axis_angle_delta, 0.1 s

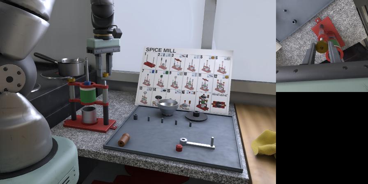R 491 9 216, 0 1 -100, -87 50 0, 28. Camera -289 -352 414, 91 27 -30, 29 -96 1

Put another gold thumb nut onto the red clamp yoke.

position: -0.1 -0.1 -0.9; rotation: -0.99 -0.14 0.00 0.5; gripper: 0.0
